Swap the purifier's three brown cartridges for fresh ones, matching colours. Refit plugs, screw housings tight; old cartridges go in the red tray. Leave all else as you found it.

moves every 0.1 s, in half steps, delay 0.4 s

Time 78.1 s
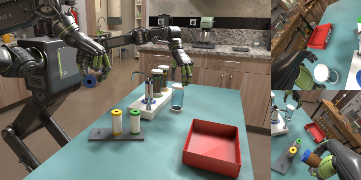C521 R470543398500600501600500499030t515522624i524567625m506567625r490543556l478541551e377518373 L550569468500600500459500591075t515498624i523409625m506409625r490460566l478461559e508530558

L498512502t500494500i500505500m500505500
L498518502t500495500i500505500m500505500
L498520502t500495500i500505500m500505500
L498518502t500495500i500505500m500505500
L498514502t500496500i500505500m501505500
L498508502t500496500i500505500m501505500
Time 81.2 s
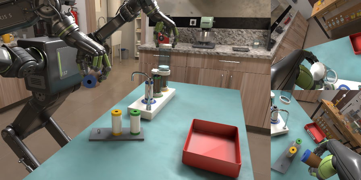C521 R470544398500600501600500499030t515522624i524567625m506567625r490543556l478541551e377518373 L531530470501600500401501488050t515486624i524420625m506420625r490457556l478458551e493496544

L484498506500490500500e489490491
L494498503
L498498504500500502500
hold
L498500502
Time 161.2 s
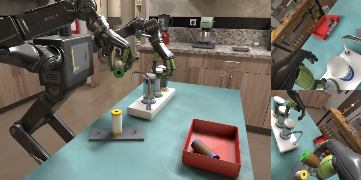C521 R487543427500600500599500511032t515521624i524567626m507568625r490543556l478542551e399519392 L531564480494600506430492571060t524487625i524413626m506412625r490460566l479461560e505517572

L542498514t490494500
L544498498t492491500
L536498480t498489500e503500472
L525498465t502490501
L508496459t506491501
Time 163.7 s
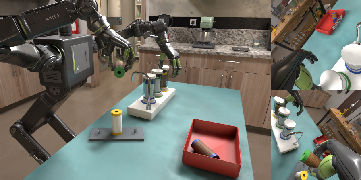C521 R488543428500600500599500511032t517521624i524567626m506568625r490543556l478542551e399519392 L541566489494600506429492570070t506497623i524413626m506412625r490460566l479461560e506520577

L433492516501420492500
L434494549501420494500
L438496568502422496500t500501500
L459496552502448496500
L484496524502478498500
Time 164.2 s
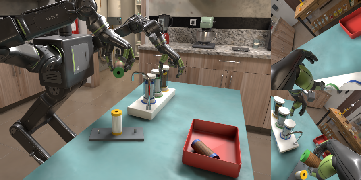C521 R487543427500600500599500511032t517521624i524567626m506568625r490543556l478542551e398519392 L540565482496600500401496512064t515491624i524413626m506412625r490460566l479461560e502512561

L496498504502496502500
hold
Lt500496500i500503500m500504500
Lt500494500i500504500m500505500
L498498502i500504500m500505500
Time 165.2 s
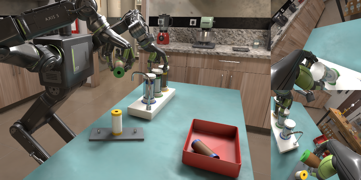C521 R487543428500600500599500511032t516521624i524567626m506568625r490543556l478542551e399519392 L528564492500600500409500459057t515489624i524416626m506417625r490460566l479461560e499506559

Lt502478496i499510498m500513497r500500497l501500498
Lt503466491i498516497m500518495l501500497
Lt503467491i498517497m500518495r500500497
L498498502500518500500t503466491i498519497m500520495r500500497l501500497
L498498504500540500500r500500497e503496536
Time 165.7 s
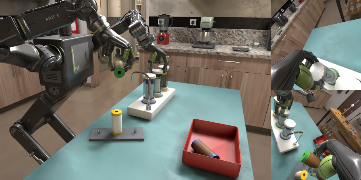C521 R487543428500600500599500511032t515521624i524567626m506568625r490543556l478542551e399519392 L528564492500600500409500459053t515487624i524419626m506418625r490460566l479461560e499506558

L498498504498556500500r500500497l500500498
L498498504498564500500r500500497l500500498
L498498504498564500500e510512559
L500498504498560500500m500519495r500499498l500499498
L500498502500552500500
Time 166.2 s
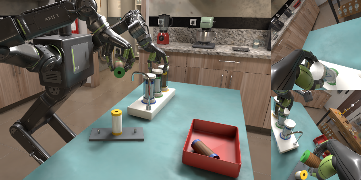C521 R487543427500600500599500511032t515521624i524567626m506568625r490543556l478542551e399519392 L528564492500600501404500473049t515484624i524420625m506420625r490460561l480461555e499506562

L500498502500544498500
L500498504498540498500t502465490i498517497m500518495r499499499l500499499
L500496504498538500500
L500496502498536500500e500512526
Rt503517496 L500496502498536500500t500465490r500499499l500499499
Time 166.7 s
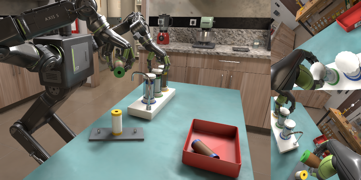C521 R487543428500600500599500511032t515521624i524567626m506568625r490543556l478542551e399519392 L528564492500600500404500529049t515485625i524421625m506420625r491460558l479460552e502510577

L498496502500538500500
L500496502500538500500
L498496502498538498500t497465490i499518497r500499499
L498496502498538498500
L498496502498540500500t494465490m501516496
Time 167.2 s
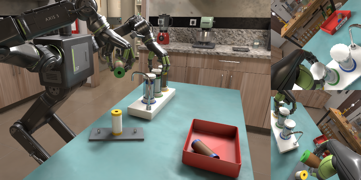C521 R487543428500600500599500511032t515521624i524567626m506568625r490543556l478542551e399519392 L528564493500600500421500561049t518485625i523421625m506421625r490459557l478459551e503514585

L498496502498538500500e505518510
L498496502498532500500t491465490i500518497
L496496500498522500500
L496498502500494500500t485465490
Lt483465490
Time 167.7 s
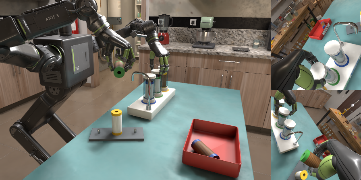C521 R487543428500600500599500511032t516521624i524567626m506568625r490543556l478542551e399519392 L528564493500600500446500584049t521485624i523420625m505422625r490457556l478458551e504520589

hold
Lt484465489
hold
R500498500500502500500 Lt491476495i500512499m501510498
R503504488498510498500 L498496502t497495500i500503500m501503500
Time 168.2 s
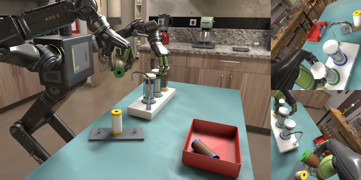C521 R487543428500600500599500511032t516521624i524567626m506568625r490543556l478542551e398519392 L529564493500600500451500587048t522485624i523420625m504422625r490457556l478458551e505521590

R505514469498518498500t501517496 Lt500502500i500499500m500499500
R509524451498530496500 L498496502t500503500i500497500m500497500
R512532437495540494500 Lt499507500i500494500m500493500r500500501l500500501
R515538428495544494500 L498496502t495514499i500486499m501485499r500500503l500501504
R517538424495546494500 L498492502t494511500i500491500m502489500r500503505l500501503
R519540422493546495500 L498478504500502500500t495505500i500496500m502494500r500502506l501502505
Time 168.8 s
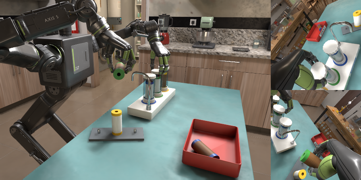C521 R488545424501600499600499504032t516521624i524567626m506568625r490543556l478542551e398520392 L529564493500600500452500588051t523487625i523419626m504422626r490457556l478458551e505521590

R517538424493546495500 L501466506500508500500t497499500m501500500r500501503l500501503
R517538424493548495500 L501466510500522500500t498498500r500500502l500500503
R517538424493548495500 L502472516500536500500i500501500r500500502l500500502
R519540422493548495500 L504480520498544500500
R519538424495546494500 L506488520498546500500r500500502l501500501
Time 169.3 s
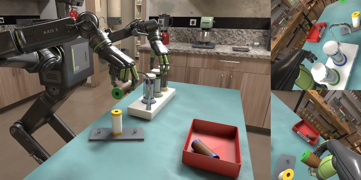C521 R493556403504600495593494464032t516521624i524567626m506568625r490543556l478542551e397525390 L528562493500600500453500588077t517500625i523407625m506408626r490460561l478460555e504520590

R517538424495546494500e538510500 L506490520498546498500r500500502l501500501e506518497
R517538424493546493500 L504490518500546498500r500500502e507514487
R517540422493548493500 L502490520500548500500e508516481
R517536426493546495500 L502492520500548500500l500501501e510514475
R517534430494544497500 L504492518500544500500e507508473
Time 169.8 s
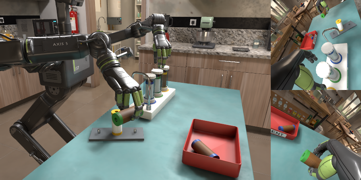C521 R499567381505599489567488427032t516521624i524567626m506568625r490543556l478542551e403526390 L530556496500600500484500599074t515498624i523409626m506408625r490460564l478460558e505525591

R516528440495538494500 L504492516498536500500
R510520457496528496500 L501494512498528500500
R504510476498516498500 L499494510500518500500
R501500490498508498500
hold
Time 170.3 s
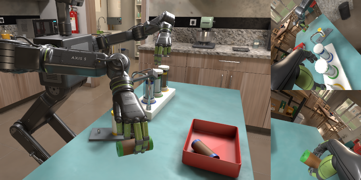C521 R504579359504598482529482406032t516521624i524567626m506568625r490543556l478542551e417527392 L531554501500600500528500596074t515498624i523409626m506408625r490460566l479461560e507528586

hold
hold
hold
hold
B500500505
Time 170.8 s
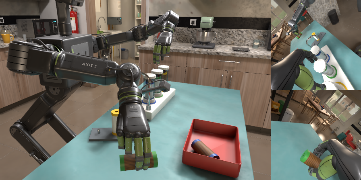C521 R505582352503598480514480403032t516521624i524567626m506568625r490543556l478542551e424529393 L531553502500600500541500591074t515498624i523409626m506408625r490460566l479461560e508529584

B500500518
B500500534
B500499548
B500499558
B500499566
B500499570
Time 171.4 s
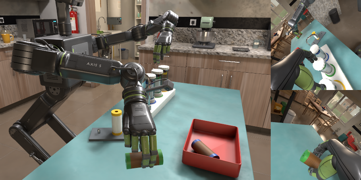C521 R511582356504598480518480404032t516521624i524567626m506568625r490543556l478542551e426529394 L532553506500600500538500593074t515498624i523409626m506408625r490460566l479461560e507529586

L498498502 B500499568
B500500563
B500500555
B500499544
B500499529
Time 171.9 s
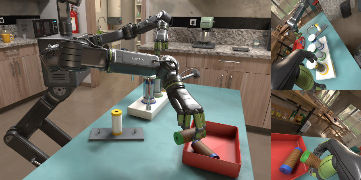C521 R548582385508598482540480411032t516521624i524567626m506568625r490543556l478542551e455529401 L532553537500600500515500599074t515498624i523409626m506408625r490460566l479461560e490529607

B500500513
Rt501517496m500495499
hold
hold
hold
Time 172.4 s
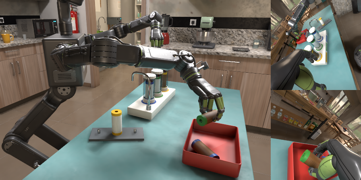C521 R569582411511598483554480419032t516521624i524567626m506568625r490543556l478542551e477529413 L528553558500600500498500600074t515498624i523409626m506408625r490460566l479461560e472529621

R490486501500508500500
R484482498500514500500
R484494498500514500500
R486510499500510500500
R492510501
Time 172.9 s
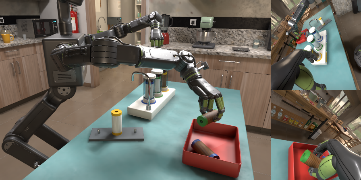C521 R568582410511598483554480418032t515521624i524567626m506568626r490543556l478542551e477529413 L528553557500600500498500600074t515498624i523409626m506408625r490460566l479461560e472529621

hold
hold
hold
hold
R498516500
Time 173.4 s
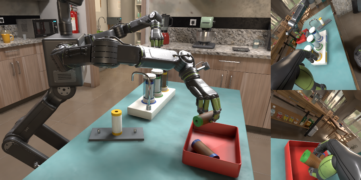C521 R566583409509598482546480413032t515521624i524567626m506568626r490543556l478542551e477529413 L528553557500600500498500600074t515498624i523409626m506408625r490460566l479461560e472529621

R500536500
R500552498
R500558500
R498552502e508528503
R496538502e508524503
R496518500e504514502
Rt503517496i499489497m500494497
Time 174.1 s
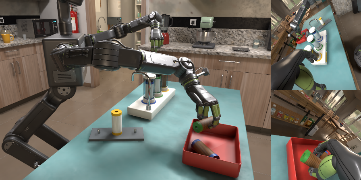C521 R566590409509598483546480413032t515521624i524567626m506568626r490543556l478542551e478532413 L528553557500600500498500600074t515498624i523409626m506408625r490460566l479461560e472529621

hold
hold
hold
R498500502
R498504502
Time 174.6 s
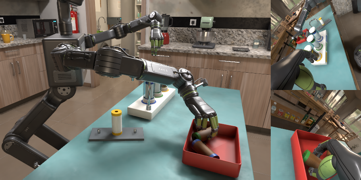C521 R566599409509598483546480413032t515521624i524567626m506568625r490543556l478542551e479537414 L528553557500600500498500600074t515498624i523409626m506408625r490460566l479461560e472529621

R496506502
R498496502
hold
hold
hold
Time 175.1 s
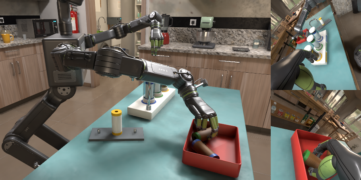C521 R566600409510598483546480413032t516521624i524567626m507568625r490543556l478542551e480537414 L528553557500600500498500600074t515498624i523409626m506408625r490460566l479461560e472529621

hold
hold
R496496500t501510498i499493498m500496499
R496494500t500502500i500499500m500499500
Rt500498500i500502500m500502500
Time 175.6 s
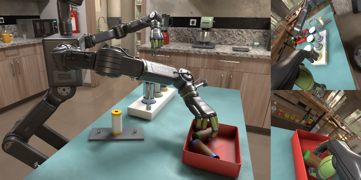C521 R566600409509598483546480413032t516521624i524568626m507568625r490543556l478542551e480537414 L528553557500600500498500600074t515498624i523409626m506408625r490460566l479461560e472529621

R498492502t500497500i500504500m500504500
R498480502500492502500t500495500i500509500m500507500r500499501l500499501
R498464502500482502500r500497503
R496444502500470502500t499500500i499504500r500498506l500499504
R494432505500462504500l501499504
R489434509501456506500r500500503l501499506
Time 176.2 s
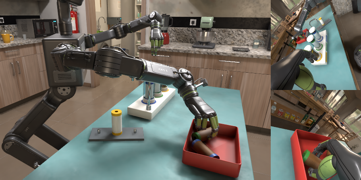C521 R566599409509598483546480413037t516519624i524570626m507570625r490543556l478542551e479537413 L528553557500600500498500600074t515498624i523409626m506408625r490460566l479461560e472529621

R484444518501452506500r500500502
R476458526503450506500r500500502l500499504
R471470531503450506500r500500502l500500502e455498472
R467480535501450506500r500500502
R463486538501452508500r500500502
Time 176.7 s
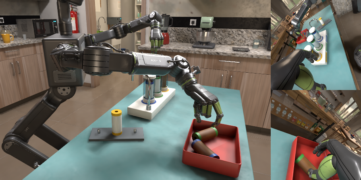C521 R565585410511598486570482431044t515517624i524577626m507576625r490540562l479540556e470533406 L528553557500600500498500600074t515498624i523409626m506408625r490460566l479461560e472529621

R464488540501452508500r500500502
R464488540501450506500
R464486540503450506500
R464486540503452506500
R464486540501452506500
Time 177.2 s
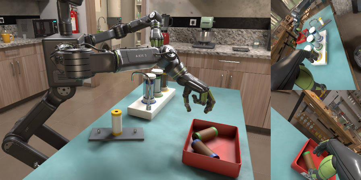C521 R557578419510599491595488471044t515517624i524577626m507576625r490540565l478539559e458534399 L528553557500600500498500600074t515498624i523409626m506408625r490460566l479461560e472529621

R464488540501450508500
R464488540501450508500
R464488540501450506500
R464486540503450506500
R464486540503452506500
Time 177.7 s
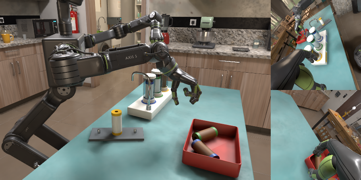C521 R548575429508600496598493517044t515517624i524577626m507576625r490540566l478539559e451538395 L528553557500600500498500600074t515498624i523409626m506408625r490460566l479461560e472529621

R467488537501454506500
R469490535501458506500e513486507
R477490528500468504500
R484490518500478502500
R489496509
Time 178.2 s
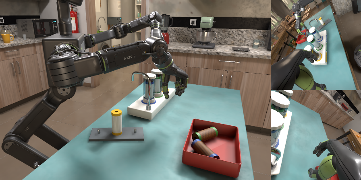C521 R538572440504600500580497559044t515517624i524577626m507576625r490540566l478539559e450538395 L528553557500600500498500600074t515498624i523409626m506408625r490460566l479461560e472529621

hold
hold
R498498502500500500500
B500500499
R498496502 B501503493
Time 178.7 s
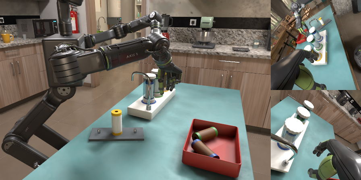C521 R533571446500600500562500578044t515517624i524577626m507576625r490540566l479539559e452536396 L528553557500600500498500600074t515498624i523409626m506408625r490460566l479461560e472529621

B502507480
R498496502500500500500 B504512466
B505516453
B507519443
B508522435
B508524430
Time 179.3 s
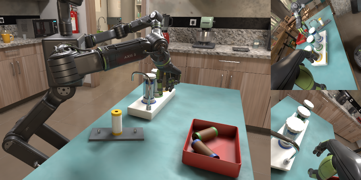C521 R531571444500600500564500577044t515517624i524577626m507576625r490540566l479539559e449536396 L529553555500600500501500600074t515498624i523409626m506408625r490460566l479461560e475529620

B508524428
B509524428
B509523432
B507521438
B506517448
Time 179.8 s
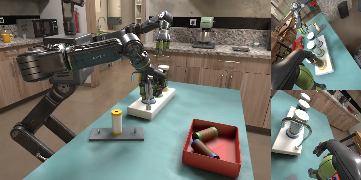C521 R514571430500600500579500561044t515517624i524577626m507576625r490540566l479539559e423536401 L536553538500600500523500597074t515498624i523409626m506408625r490460566l479461560e497529614

B505514459
B503510471
B501505485
hold
hold
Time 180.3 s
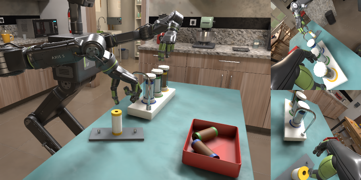C521 R491571418500600500592500539044t515517624i524577626m507576625r490540566l479539559e396536412 L540553518499600500546500589074t515498624i523409626m506408625r490460566l479461560e520529600

hold
hold
hold
R498502502500492500500t500495500i500505499m499505500 L498508504500498500500
R496510498500486500500 L498518502500496500500
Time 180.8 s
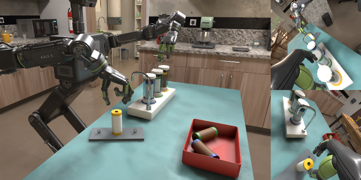C521 R485571416500600500594500534044t515517624i524577626m507576625r490540566l479539559e390536416 L539553513500600500551500586074t515498624i523409626m506408625r490460566l479461560e525529597

R496520498500488500500i500504500m500504500 L498522500500496500500
R496524500500492500500 L500520500
R498514500 L498512502
R498502502500498500500
hold
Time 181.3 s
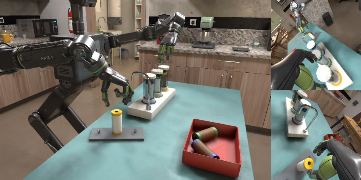C521 R485572416500600500592500539051t515514624i524580625m506580625r490540566l479539559e391536415 L539555513500600500550500587074t515498624i523409626m506408625r490460566l479461560e525530597

hold
L500500502t500495500i500504500m500505500
R500498502 L500506504
L498512504i500504500m500505500
L496518504t500496500i500504500m500505500
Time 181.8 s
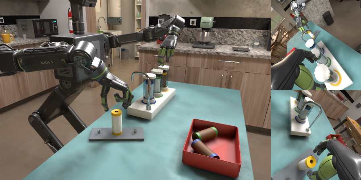C521 R485576416500600500590500543054t515512624i524582626m507581625r490540566l479539559e391537415 L539558513500600500549500587074t515498624i523409626m506408625r490460566l479461560e525532598

L496522504t500496500i500504500m500505500
L498520504t500496500i500504500m500505500
L500514502t500496500i500505500m500505500
L498508502t500496500i500505500m501500500
Lt500496500i501500500m500499500
